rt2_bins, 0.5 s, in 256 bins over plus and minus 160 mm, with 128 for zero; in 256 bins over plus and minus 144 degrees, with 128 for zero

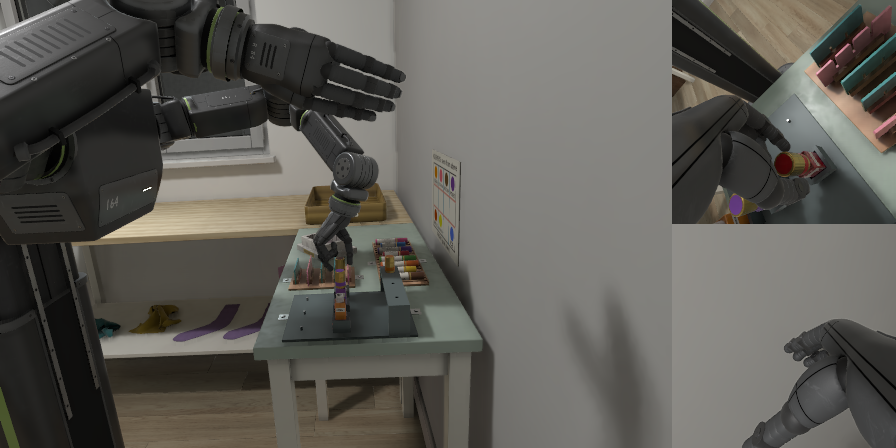R 522 -241 435, 72 66 -20, 60 -74 -29, 81, tips 13 -10 103, 18 89 104, 3 90 105, -11 90 102, -24 88 86. L 472 130 83, 28 0 -96, 96 0 28, 18, tips 13 -18 104, 13 -61 106, 5 -37 59, -8 -34 53, -18 -33 46. Base. Camera 508 -695 398, -4 96 -27, 100 3 -6

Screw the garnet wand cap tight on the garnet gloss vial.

0 128 128 128 128 128 128 0 128 128 128 128 128 128 128 128 128 128 128 128 128 128 128 129 128 129 129 128 180 199 128 128 128 128 129 129 128 128 129 128 128 129 128 128 129 128 128 128
